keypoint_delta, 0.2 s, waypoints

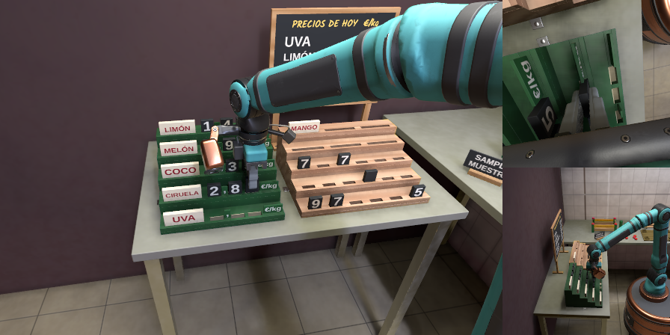R 9 487 645, 0 100 -1, 18 -1 -98, 10. Camera 526, 1 57 82, 100 -2 0

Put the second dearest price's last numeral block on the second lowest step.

R500506499502500491498500511
